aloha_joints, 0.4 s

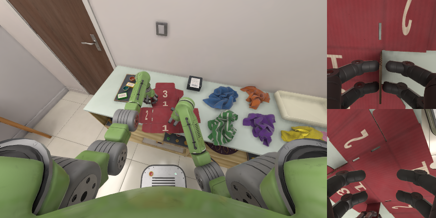R joints -18 -28 54 90 40 -120 -93, 466 -80 96, 32 8 -94, -84 49 -24, 44, tips 18 -30 131, 18 30 130, -18 30 130, -18 -30 131. L joints -7 29 31 32 44 -111 -48, 630 96 39, 0 -14 -99, 2 99 -14, 8, tips 18 13 131, 18 -11 131, -18 -11 131, -18 9 131. Torso joints 726. Base. Head 0 57. Camera 103 0 759, 54 0 -84, 0 -100 0
[-0.122, 0.513, 0.542, 0.553, 0.765, -1.940, -0.832, 0.06, 0.018, 0.013, 0.131, 0.018, -0.011, 0.131, -0.018, -0.011, 0.131, -0.018, 0.009, 0.131, -0.310, -0.485, 0.945, 1.578, 0.693, -2.094, -1.623, 0.35, 0.018, -0.030, 0.131, 0.018, 0.030, 0.130, -0.018, 0.030, 0.130, -0.018, -0.030, 0.131, 0.726, 0.000, 0.000, 0.000, 0.001, 1.001]

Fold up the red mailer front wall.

[-0.122, 0.515, 0.539, 0.552, 0.764, -1.938, -0.833, 0.00, 0.018, 0.007, 0.131, 0.018, -0.009, 0.131, -0.018, -0.009, 0.130, -0.018, 0.007, 0.130, -0.532, -0.679, 0.728, 1.886, 0.307, -1.726, -1.989, 0.35, 0.018, -0.031, 0.131, 0.018, 0.030, 0.130, -0.018, 0.030, 0.130, -0.018, -0.030, 0.131, 0.726, 0.000, 0.000, 0.000, 0.000, 1.001]
